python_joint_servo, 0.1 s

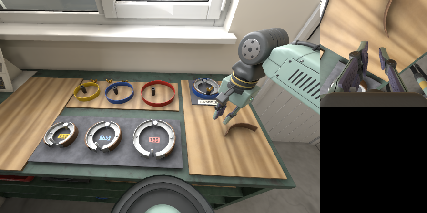R joints 99 109 -72 121 116 -95 79, 541 -204 107, -1 1 -100, -80 -61 0, 22. Torso joints 563. Base. Camera 235 3 491, 67 3 -74, 4 -100 0
arm.servo_j([1.722, 1.907, -1.262, 2.113, 2.030, -1.649, 1.382])
arm.gripper.move(0.022)
torso.move(0.563)
base.move(0.000, 0.000, 0.000)

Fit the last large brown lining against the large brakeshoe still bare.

arm.servo_j([1.732, 1.928, -1.338, 1.980, 1.995, -1.635, 1.502])
